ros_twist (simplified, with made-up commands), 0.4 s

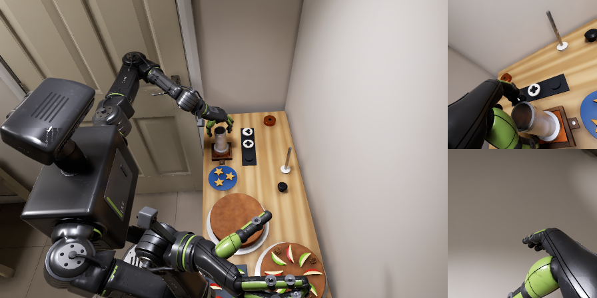R 487 -276 572, 94 30 17, 27 -94 20, 96, tips 15 -12 123, 21 106 124, 4 106 125, -13 107 122, -28 104 102. L 382 354 143, 0 0 -100, -96 -29 0, 64, tips 14 -7 124, 24 -86 125, 6 -86 125, -10 -40 66, -21 -39 60. Base. Camera 416 -413 992, -2 62 -78, 100 -3 -5

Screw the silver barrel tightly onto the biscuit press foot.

right_twist: {linear: {x: 0.001, y: -0.001, z: 0.000}, angular: {x: 0.00, y: 0.00, z: 0.00}}
right_gripper: {position: 0.096}
right_thumb: {thumb_x: 0.000, thumb_y: 0.000, thumb_z: 0.000}
right_index: {index_x: 0.000, index_y: 0.000, index_z: 0.000}
right_middle: {middle_x: 0.000, middle_y: 0.000, middle_z: 0.000}
right_ring: {ring_x: 0.000, ring_y: 0.000, ring_z: 0.000}
right_little: {little_x: 0.000, little_y: 0.000, little_z: 0.000}
left_twist: {linear: {x: 0.002, y: -0.001, z: 0.001}, angular: {x: -0.02, y: 0.00, z: 1.97}}
left_gripper: {position: 0.065}
left_thumb: {thumb_x: 0.000, thumb_y: 0.000, thumb_z: 0.000}
left_index: {index_x: 0.000, index_y: 0.000, index_z: 0.000}
left_middle: {middle_x: 0.000, middle_y: 0.000, middle_z: 0.000}
left_ring: {ring_x: 0.000, ring_y: 0.000, ring_z: 0.000}
left_little: {little_x: 0.000, little_y: 0.000, little_z: 0.000}
cmd_vel: {linear: {x: 0.000, y: 0.000}, angular: {z: 0.000}}
